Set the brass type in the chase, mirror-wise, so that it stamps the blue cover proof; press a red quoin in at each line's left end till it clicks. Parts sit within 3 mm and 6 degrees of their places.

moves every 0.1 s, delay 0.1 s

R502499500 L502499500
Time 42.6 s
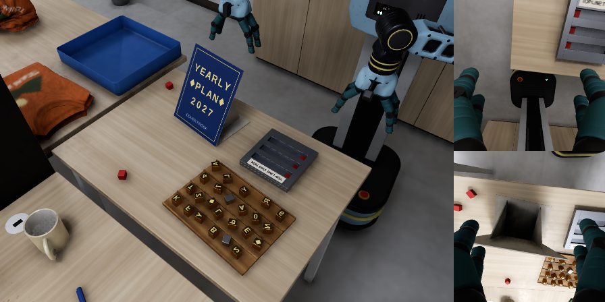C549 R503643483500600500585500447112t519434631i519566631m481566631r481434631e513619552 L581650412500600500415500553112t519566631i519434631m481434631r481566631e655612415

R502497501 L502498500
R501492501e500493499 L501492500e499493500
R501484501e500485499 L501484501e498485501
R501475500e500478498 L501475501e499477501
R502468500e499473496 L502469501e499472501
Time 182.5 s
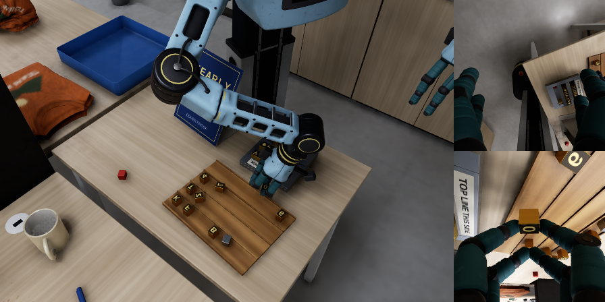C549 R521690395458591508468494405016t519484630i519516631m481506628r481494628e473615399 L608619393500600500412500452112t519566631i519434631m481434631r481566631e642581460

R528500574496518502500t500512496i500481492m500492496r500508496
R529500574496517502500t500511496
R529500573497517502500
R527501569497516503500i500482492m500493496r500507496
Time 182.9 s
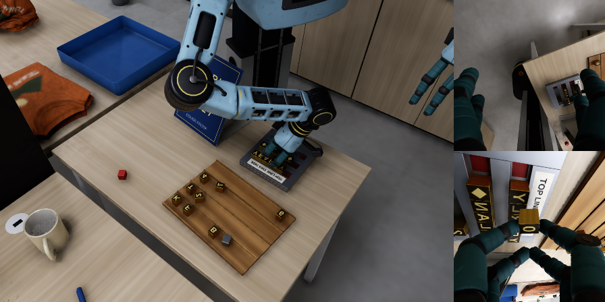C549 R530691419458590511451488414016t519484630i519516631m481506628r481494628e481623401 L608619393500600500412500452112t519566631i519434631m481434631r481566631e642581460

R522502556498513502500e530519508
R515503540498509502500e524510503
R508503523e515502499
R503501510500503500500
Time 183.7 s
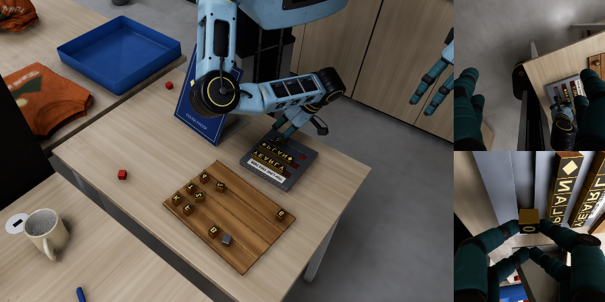C549 R537692438458589515438484423016t519484631i519516631m481506628r481494628e490628403 L608619393500600500412500452112t519566631i519434631m481434631r481566631e642581460

R500503501
R498508502t500511496i500482492m500493496r500507496
R497512503
R498512502
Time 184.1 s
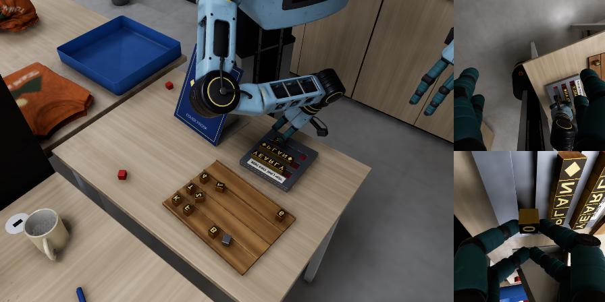C549 R537694438458589515438484423016t519484631i519516631m481506628r481494628e490628403 L608619393500600500412500452112t519566631i519434631m481434631r481566631e642581460

R499509502500500499500
R501505502501500499500
R500503502503500497500
R499502500507500494500
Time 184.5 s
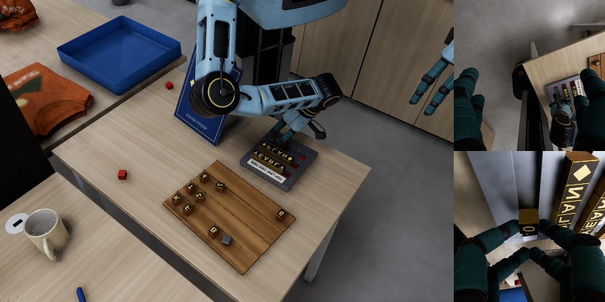C549 R537696438459590516438486423016t519484631i519516631m481506627r481494627e490629404 L608619393500600500412500452112t519566631i519434631m481434631r481566631e642581460

R498503498509500492500i500481492m500492496r500508496
R497505498509500492500
R496505499507500494500
R496503501
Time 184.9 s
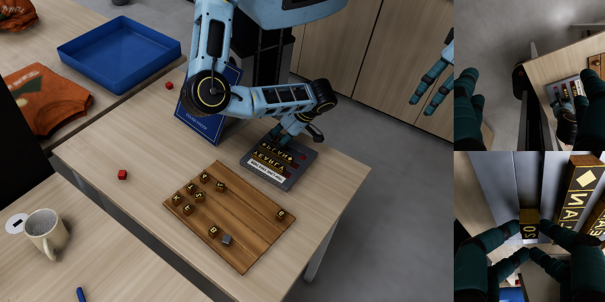C549 R536698438466591525437498422016t519484631i519517631m481506627r481494627e484627404 L608619393500600500412500452112t519566631i519434631m481434631r481566631e642581460

R497501502
hold
hold
hold
hold
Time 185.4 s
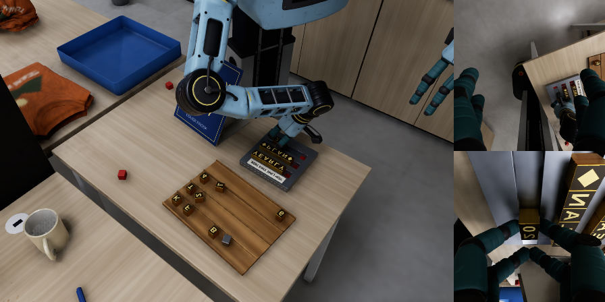C549 R536698438468591526437500422016t519484631i519516631m481506627r481494627e483627404 L608619393500600500412500452112t519566631i519434631m481434631r481566631e642581460

R500499501500500500500
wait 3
R500500501t500507498i500488496m500495498r500505498
R499501501t500501500i500498500m500499500r500501500
Rt500498500i500502500m500502500r500498500
Rt500496500i500504500m500504500r500496500
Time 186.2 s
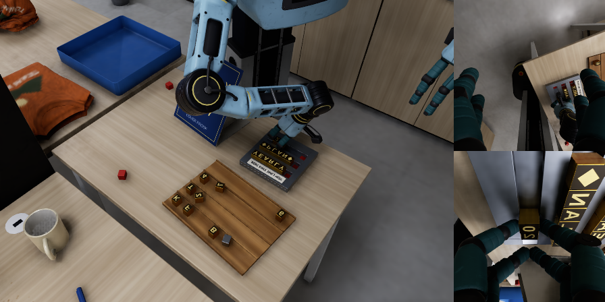C549 R536698438468591526437500422018t519482631i519517631m481507628r481493628e483627404 L608619393500600500412500452112t519566631i519434631m481434631r481566631e642581460

Rt500496500i500505500m500505500r500495500
R499501501t500497500i500505500
Rt500497500i500505500
hold
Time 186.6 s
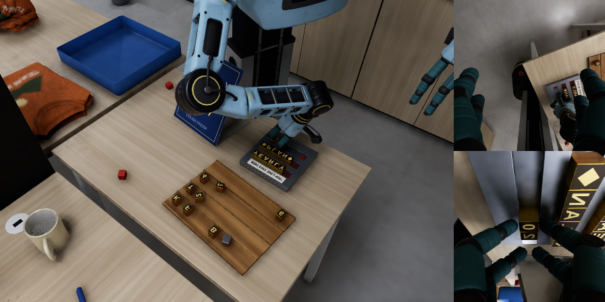C549 R535698438468591526437500422025t519479631i519520630m481512628r481488628e483627404 L608619393500600500412500452112t519566631i519434631m481434631r481566631e642581460

Ri500505501
Rt500498500
Ri500505501
hold
R499500501t500499500i500505501
hold
R499499501i500506502
R499496501t500501500
R499492500t500503500
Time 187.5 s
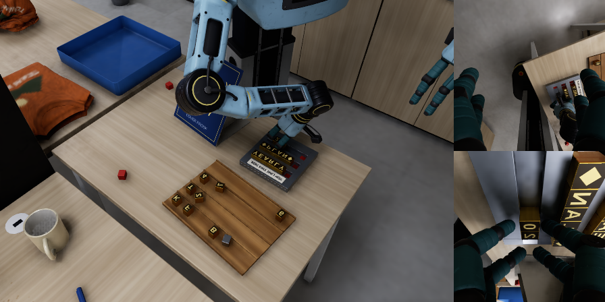C549 R535698438468591526438500422029t519477631i519522631m481512628r481488628e483627404 L608619393500600500412500452112t519566631i519434631m481434631r481566631e642581460

R499487500
R498484500500502501500
R494484501500507501500i500501500
R487486500500517501500i500497499m500505501r500495501
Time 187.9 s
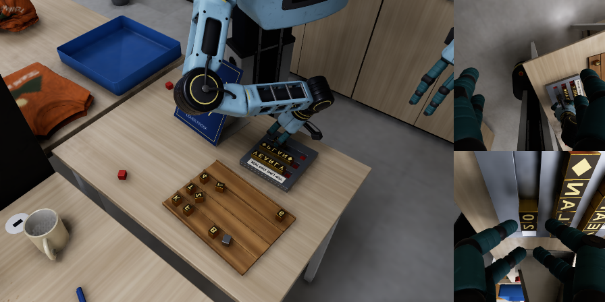C549 R535693438468591527436500424030t519479631i519526632m481512628r481488628e481625403 L608619393500600500412500452112t519566631i519434631m481434631r481566631e642581460

R477490499500531500500t500499500i500496499m500507502r500493502
R469493498500544500500m500508502r500492502
R463496496500552500500m500506502r500494502
R462498493501556500500m500504501r500496501
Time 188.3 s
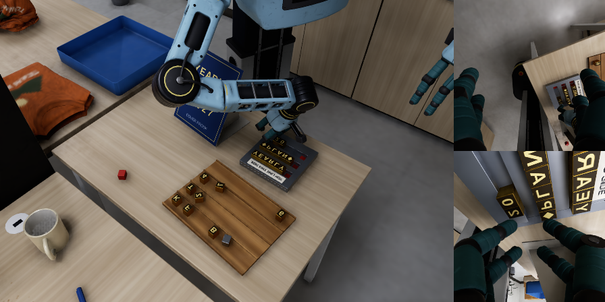C549 R526691437482591538410500457028t519479631i519523631m481519630r481481630e464619406 L608619393500600500412500452112t519566631i519434631m481434631r481566631e642581460

R463499490501557500500m500503501r500497501
R465499487500558501500
R466499484500558501500
R467499482500558501500
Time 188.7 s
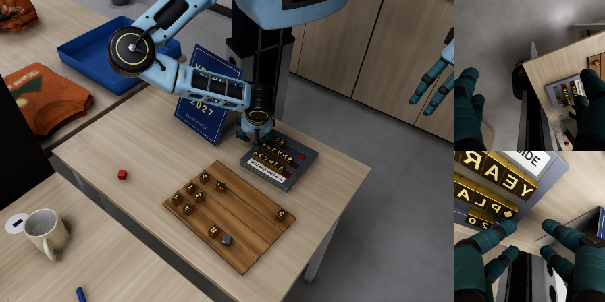C549 R515690433509591541402500521028t519478631i519522631m481522631r481479631e444603415 L608619393500600500412500452112t519566631i519434631m481434631r481566631e642581460

R468500480500558500500
R469499477500558500500
R470499474500558500500
R471499471499558500500
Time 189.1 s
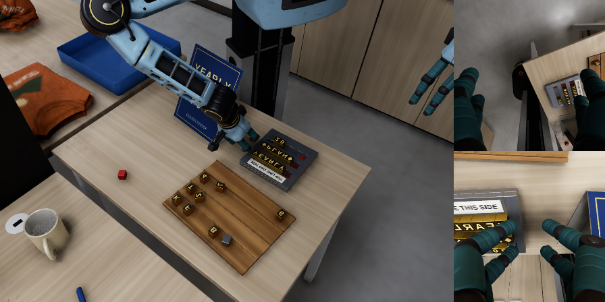C549 R505690426532591528436499577028t519478631i519522631m481522631r481478631e436586423 L608619393500600500412500452112t519566631i519434631m481434631r481566631e642581460

R472500469499558500500
R472500468499558500500e494478517
R473499466499558500500e492485520
R474498465500558499500e490496526
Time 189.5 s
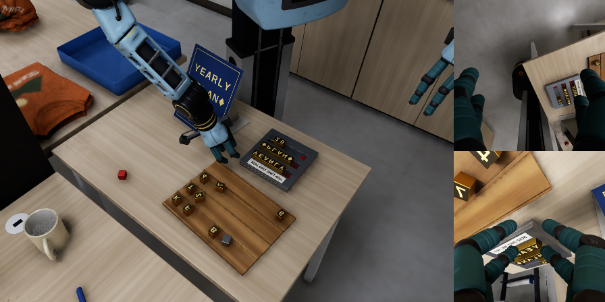C549 R496691414541591501497500600028t519478631i519522631m481522631r481478631e433577429 L608619393500600500412500452112t519566631i519434631m481434631r481566631e642581460

R475498463500558499500
R476499462500558499500
R476499460499558500500
R477500458499558500500
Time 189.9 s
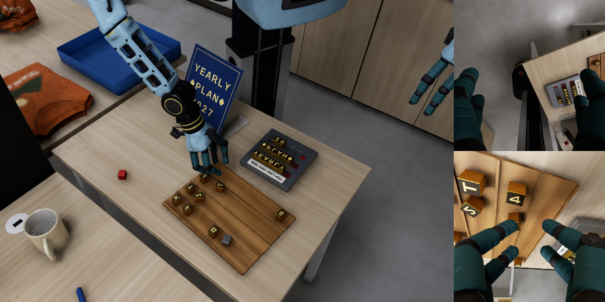C549 R488691401534591476558500582028t519478631i519522631m481522631r481478631e429580439 L608619393500600500412500452112t519566631i519434631m481434631r481566631e642581460

R478502457499558500500
R481505460499552500500
R486508469499541500500
R490509479499528501500
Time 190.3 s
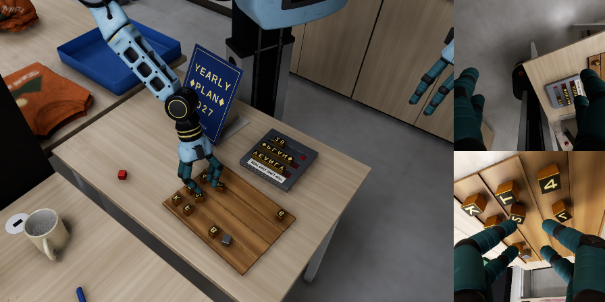C549 R481692388515591461594499535028t519478631i519522631m481522631r481478631e428589443 L608619393500600500412500452112t519566631i519434631m481434631r481566631e642581460

R495507489
hold
R499500500
hold
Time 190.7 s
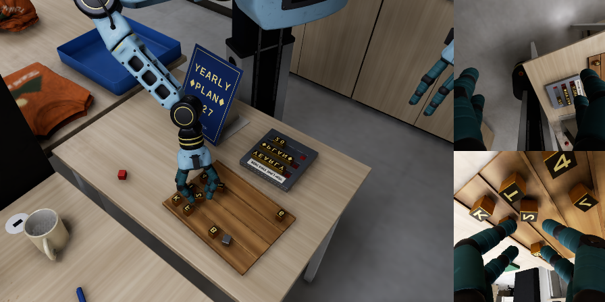C549 R479694385509591459597500523028t519478631i519522631m481522631r481478631e429592440 L608619393500600500412500452112t519566631i519434631m481434631r481566631e642581460

hold
R499507498509505502500
R499514496517510503500e514495456
R500517496517510503500
R502515498t500504500i500495500m500495500r500505500
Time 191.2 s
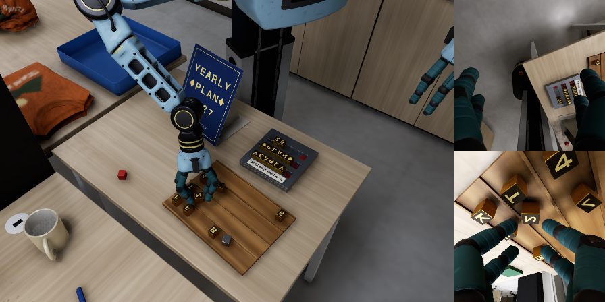C549 R478697384505595468599500517028t519478631i519522631m481522631r481478631e432590431 L608619393500600500412500452112t519566631i519434631m481434631r481566631e642581460

hold
R501504503i500495500
Rt500504501i500495500m500495500
Rt500499500i500495500r500503501
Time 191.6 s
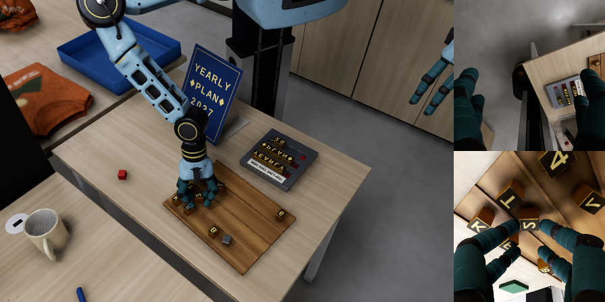C549 R479699384503596473599501513020t519482631i519518631m481517631r481484630e434590427 L608619393500600500412500452112t519566631i519434631m481434631r481566631e642581460

Rt500501500i500498500m500499500r500497502
Rt500506497i500490496m500492497r500501500
Rt500513495i500482492m500484493r500507497
R499499501t500516494i500477489m500480490r500514494
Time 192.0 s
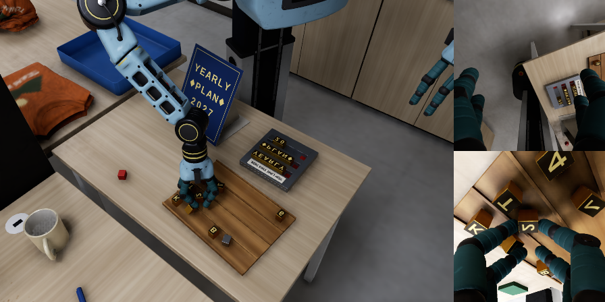C549 R479700384503597474599500513018t519482631i519516631m481512630r481489629e434591427 L608619393500600500412500452112t519566631i519434631m481434631r481566631e642581460

R500492501t500514495i500478490r500515493
R501484502500499500500t500515495i500477490m500490495e495496509
R505478503500494500500r500512494e493493513
R509477507500487499500
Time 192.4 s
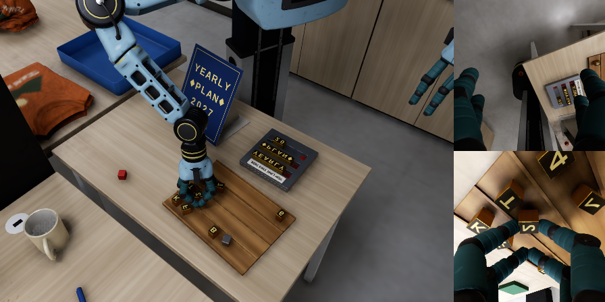C549 R479697384503597474599500514016t519484630i519516631m481504627r481493627e433590429 L608619393500600500412500452112t519566631i519434631m481434631r481566631e642581460

R518480512500474499500
R526485517500462498500
R532492522501453498500t500513495i500478490m500491496r500510495
R535496525501448498500i500479490m500492496r500509495
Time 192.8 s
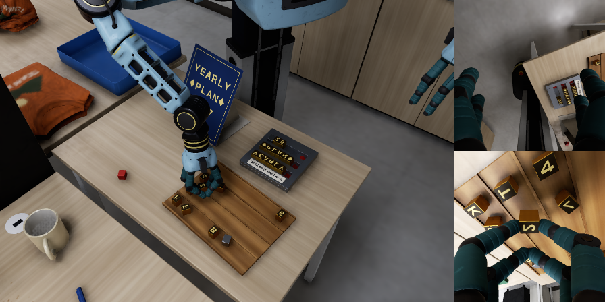C549 R485691388512597477590499543016t519484631i519516631m481505627r481493627e431587432 L608619393500600500412500452112t519566631i519434631m481434631r481566631e642581460

R537498527501446498500t500512495i500479491r500509496
R537499527501445498500i500480491
R536499528502445499500m500493496r500508496
R535499529502445499500
